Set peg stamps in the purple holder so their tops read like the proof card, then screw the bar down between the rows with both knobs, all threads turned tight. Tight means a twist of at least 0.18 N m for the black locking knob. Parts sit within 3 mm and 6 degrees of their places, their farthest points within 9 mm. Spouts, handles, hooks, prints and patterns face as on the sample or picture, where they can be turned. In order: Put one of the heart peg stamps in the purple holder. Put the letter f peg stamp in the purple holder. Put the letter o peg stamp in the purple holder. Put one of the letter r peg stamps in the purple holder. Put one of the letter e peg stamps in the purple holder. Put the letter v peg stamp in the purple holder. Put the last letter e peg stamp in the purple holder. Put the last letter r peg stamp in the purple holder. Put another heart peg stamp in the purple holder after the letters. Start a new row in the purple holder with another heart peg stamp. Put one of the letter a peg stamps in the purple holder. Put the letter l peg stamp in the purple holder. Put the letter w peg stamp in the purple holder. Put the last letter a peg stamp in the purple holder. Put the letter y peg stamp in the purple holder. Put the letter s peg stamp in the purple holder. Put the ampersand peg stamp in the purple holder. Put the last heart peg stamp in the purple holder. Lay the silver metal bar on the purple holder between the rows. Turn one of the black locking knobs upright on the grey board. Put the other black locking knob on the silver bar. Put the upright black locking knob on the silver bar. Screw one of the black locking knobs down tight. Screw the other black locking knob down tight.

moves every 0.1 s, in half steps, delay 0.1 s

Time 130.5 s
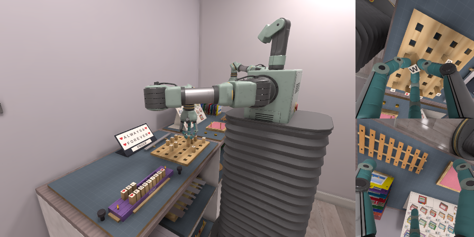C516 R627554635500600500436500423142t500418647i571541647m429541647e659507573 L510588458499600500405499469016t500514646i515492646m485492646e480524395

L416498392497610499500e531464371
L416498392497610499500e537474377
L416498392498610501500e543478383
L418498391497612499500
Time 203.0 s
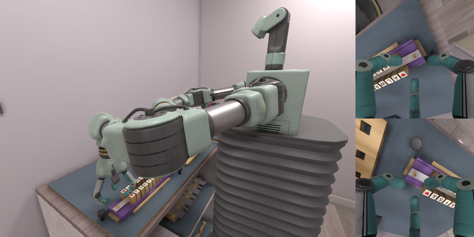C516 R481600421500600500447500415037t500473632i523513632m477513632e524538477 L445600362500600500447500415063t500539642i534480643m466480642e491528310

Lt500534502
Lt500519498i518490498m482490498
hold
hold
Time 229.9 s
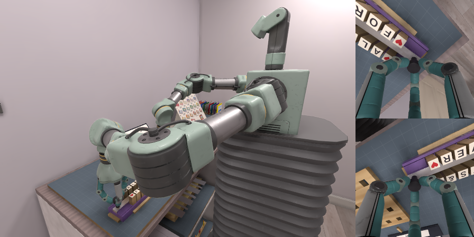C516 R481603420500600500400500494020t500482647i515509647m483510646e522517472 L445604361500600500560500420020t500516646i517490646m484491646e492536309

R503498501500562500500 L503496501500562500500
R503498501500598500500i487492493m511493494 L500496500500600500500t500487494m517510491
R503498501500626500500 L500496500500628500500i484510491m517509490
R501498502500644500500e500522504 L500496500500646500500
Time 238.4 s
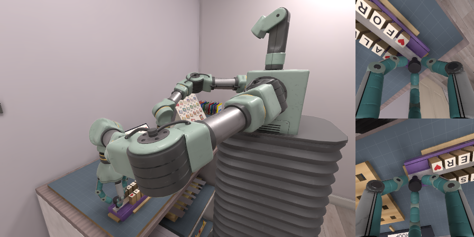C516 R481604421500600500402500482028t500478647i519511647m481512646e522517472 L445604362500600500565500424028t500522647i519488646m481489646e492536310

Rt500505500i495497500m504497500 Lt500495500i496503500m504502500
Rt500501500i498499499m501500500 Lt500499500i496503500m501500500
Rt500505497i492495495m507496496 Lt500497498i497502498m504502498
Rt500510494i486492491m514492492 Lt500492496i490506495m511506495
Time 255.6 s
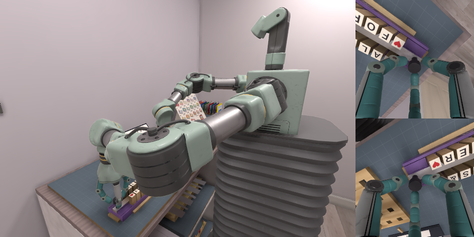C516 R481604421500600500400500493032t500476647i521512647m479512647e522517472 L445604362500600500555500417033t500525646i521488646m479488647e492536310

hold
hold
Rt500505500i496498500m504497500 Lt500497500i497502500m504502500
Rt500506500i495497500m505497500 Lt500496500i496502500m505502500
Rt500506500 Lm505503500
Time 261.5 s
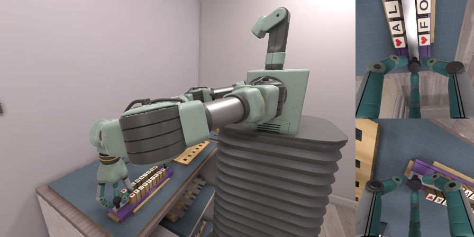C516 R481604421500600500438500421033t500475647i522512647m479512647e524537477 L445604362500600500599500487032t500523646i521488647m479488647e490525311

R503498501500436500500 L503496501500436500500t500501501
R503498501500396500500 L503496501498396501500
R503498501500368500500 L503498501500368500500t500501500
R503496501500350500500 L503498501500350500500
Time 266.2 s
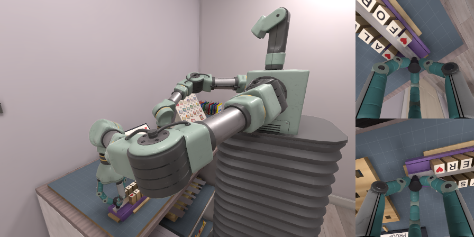C516 R482605421500600499403500474020t500483647i516509647m485509646e522517472 L445604362500600500571500430019t500517646i516491647m484491646e492537310

R503496501500622500500e498518501 L504496500501622502500
R503496501500640500500 L503496501501640502500
R503496501500648500500 L503496501500648500500
R503496501500652500500 L503496501500652500500
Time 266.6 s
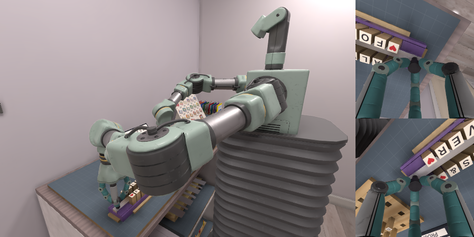C516 R481605421500600500404500528020t500483647i516509647m485509646e522518472 L445604362500600500525500403019t500517646i515491647m484492646e492535309

R503496501500654500500 L503496501500652500500
R503496501500654500500 L502496499500654500500i483511490m519508490
R503496501500654500500 L502496499498654501500
R501496502500654500500 L502496499498654501500
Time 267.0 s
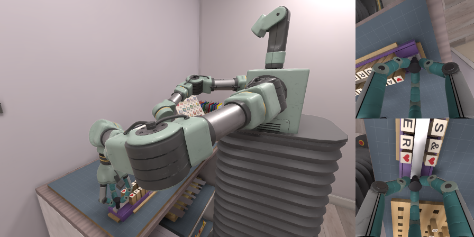C516 R481605421500600500451500587020t500483647i516509647m485509646e522520473 L445605362500600500450500414019t500517646i515491647m484492646e492533310

R502496503500654500500 L503496501498652501500
R504496502500654500500 L503496501500652500500
R504496502500654500500 L503496501500652500500
R504496502500654500500t500513494i485492492m513493493 L501496502500652500500
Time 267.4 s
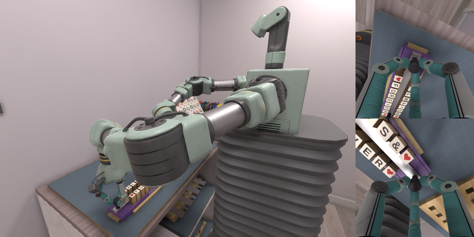C516 R481605420500600500528500596020t500482647i516509647m485508646e522521473 L445605362500600500403500475019t500517646i515491647m484492646e491532310

R504496502500654500500t500514493i483491490m515492491 L501496502500652500500m520507490
R504496502500654500500t500515492i481490489m517491490 L501496502500654500500
R504496502500654500500 L500496500501654502500
R504496502500654500500t500515493 L502496499501654502500
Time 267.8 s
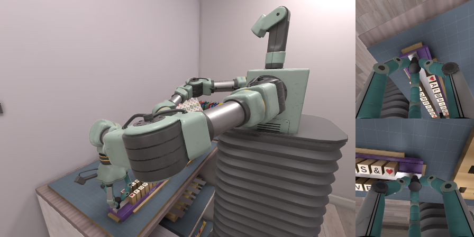C516 R481605420500600499588501548019t500483647i516509647m485508646e522524474 L445605362500600500414500550019t500517646i515491647m484492647e491530310

R504496502500652500500 L502496499501650502500
R505496504500638500500 L503496501500638500500
R505496504500618500500 L503496501500618500500
R505496504500582500500 L503496501500582500500e494492506
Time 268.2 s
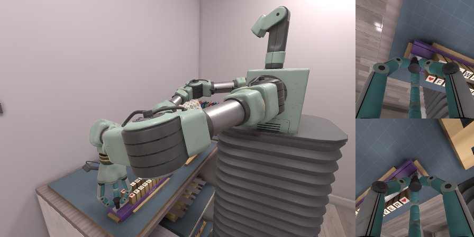C516 R481605421500600500596500472019t500483647i516509647m485509646e523526475 L445605362500600500473500596019t500517646i515491647m484492647e491529310

hold
Rm516489490
Li484512490m521505489
hold
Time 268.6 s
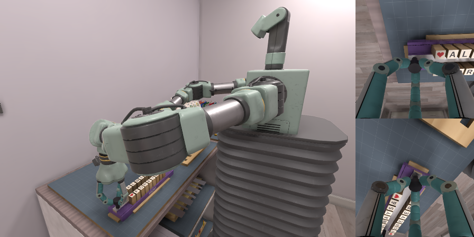C516 R481605421499600500581500441019t500483646i516509647m485510646e523528476 L445605362500600500508500600019t500517646i515490646m484493647e490528311

hold
R504496502500522500500 L502496499499522503500
R504496502500542500500m515487490 L502496499499542503500
R504496502500562500500 L502496499498562501500
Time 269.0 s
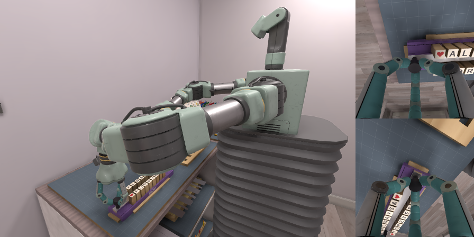C516 R481605421500600500580500439019t500483646i516509647m485510646e523528476 L445605362500600500511500599019t500517646i515491646m484493646e490528311

R504496502500570500500 L502496499500570500500
R504496502500574500500 L503496501500572500500i485513490m521504489
R504496502500572500500i480492489 L503496501500570500500
R504496502500554500500 L503496501500554500500
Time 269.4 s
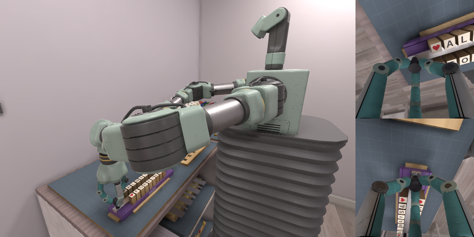C516 R481605421500600500556500417019t500483646i517508647m486510646e523529476 L445605362500600500542500591019t500517646i515491646m484493646e490527311

Lt499487493m522503490
Ri479493489m514485490
hold
Ri478495489m513483490
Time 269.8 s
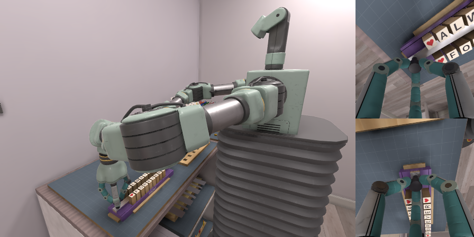C516 R481605421500600500536500407019t500484646i518508647m486511646e523530476 L445605362500600500561500579019t500517646i514490646m484493646e490527311

Lt499487494i486515491m523502490
R504496502500504500500 L503496501500504500500
R504496502500520500500 L503496501500520500500
R504496502500540500500 L504496500500540500500
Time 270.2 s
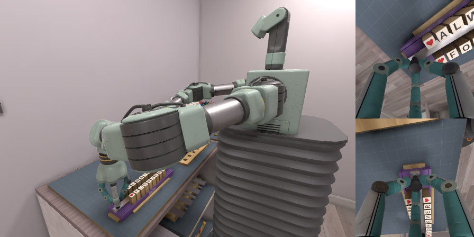C516 R481605421500600500535500406019t500484646i517508647m486511646e523530476 L445605362500600500562500579019t500517646i515490646m484493646e490527311

R504496502500556500500t501513494i477496489m512482490 L504496500501556502500t499487493m523501489
R505496501500564500500 L504496500501564502500
R505496501500566500500 L504496500500568500500t499487493i487516490m523500489
R505496501500564500500 L503496501500566500500
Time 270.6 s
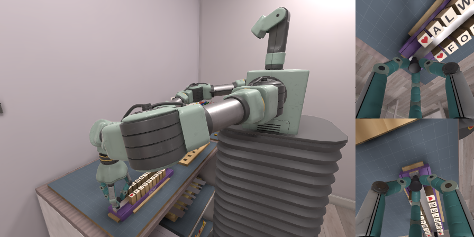C516 R481605421500600500513500401019t500484646i518508647m486511646e523531476 L445605362500600500577500563019t500517646i514490647m484493646e490527311

R505496501500550500500 L503496501498550501500
Rt501513494i476498489m512481490 Lt499488494i487519489m524499489
R503496501t501513494i475499489
L503496501500506500500
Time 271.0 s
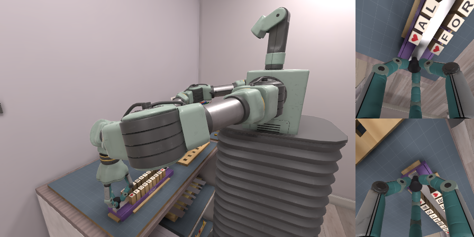C516 R481605421500600500486500401019t500484646i517506647m486512646e523533477 L445605362500600500592500540019t500517645i514488647m484494646e490526311

Rt501513494i475501489m511479490 Lt499487494i488521489
hold
Rt501513494m511478489
Rt501510496i482497492m511486492 Lt499490496i489514492m517503493
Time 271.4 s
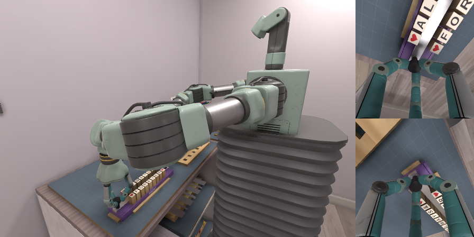C516 R481605421500600500484500401019t500484646i517506647m486512646e523533477 L445605362500600500593500538019t500517646i514488647m484494646e490526311

Rt500503499i493500498m503494498 Lt500497499i497506498m506500498
Rt500499500i500501500m499500500 Lt500501500i501500500m499499500
Rt500498500i501502500m498501500 L503498501t500502500i502499500m499498500
Rt500497500i502503500m497501500 Lt500503500i503499500m498497500
Rt500496500i503503500m496501500 Lt500504500i504499500m497497500
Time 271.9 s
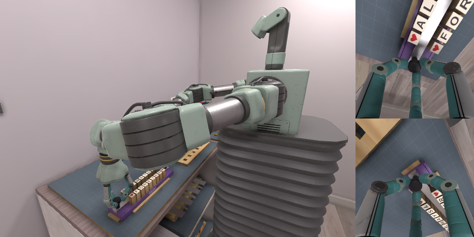C516 R481605421500600500483500401023t500482647i520506647m485513646e523533476 L445605362500600500593500537023t500519646i515487647m482493646e490526311

Rt500491499i507507499m491503500 Lt500509500i509498500m493494500
Ri505506499m492501500 Lt500507500
Rt500494500i503505500 Li506499499m496496500
hold
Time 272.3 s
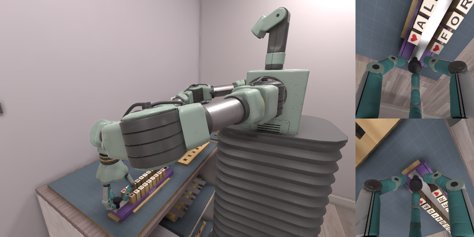C516 R481605421500600500483500401038t500473646i525513646m477515646e523533476 L445605362500600500593500537038t500527646i523485647m476488646e490526311

R504494500 L503492501i501501500m500498500
R503474501 L503472501m500499500
R505446501 L503444501
R510408501i499500500 L507406496
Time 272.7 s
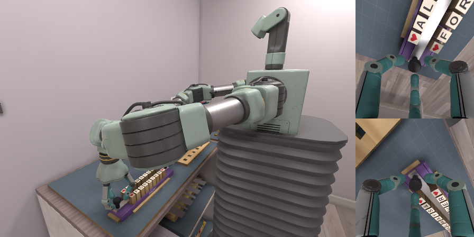C516 R481603421500600500483500401041t500472647i525514647m476515646e523532477 L445603362500600500593500537040t500528646i525486647m476486647e490526311

R522378501e498430517 L511376487
R538356501 L520356470
R554350501 L528350456
R557366499 L530366452
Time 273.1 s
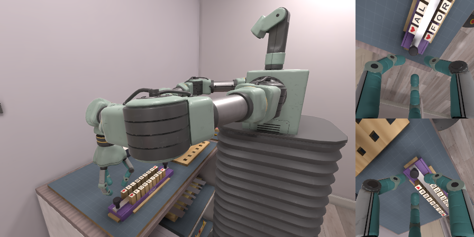C516 R484586421500600500483500401040t500472647i524514647m476515646e523523479 L446586360500600500593500537040t500528646i525486647m476486647e492521308

R553392499 L527392459
R537430499 L521430472
hold
hold
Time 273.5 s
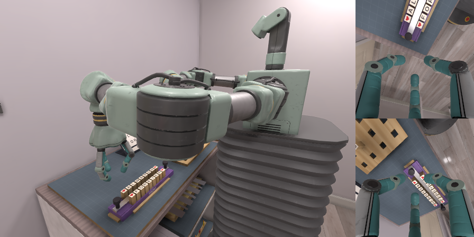C516 R491571420499600500483500401040t500472647i524514647m476515646e524511483 L450571353500600500593500537040t500528646i525486647m476486647e498516302

hold
hold
hold
hold
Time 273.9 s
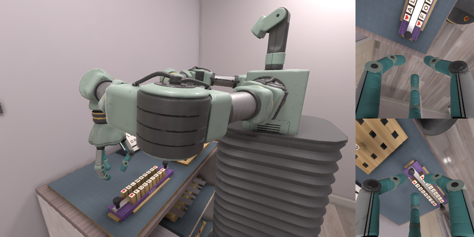C516 R491570421500600500483500401040t500472647i524514647m476515646e525510483 L450570353500600500593500537040t500528646i525486647m476486647e498516302

hold
hold
hold
hold
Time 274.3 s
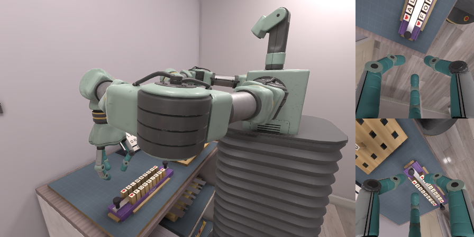C516 R492570421500600500483500401040t500472647i524514647m476515646e525510483 L450570353500600500593500537040t500528646i525486647m476486647e498516302

hold
hold
hold
hold
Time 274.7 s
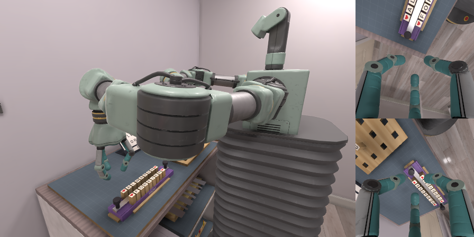C516 R491570421500600500483500401040t500472647i524514647m476515646e525510483 L450570353500600500593500537040t500528646i525486647m476486647e498516302

done
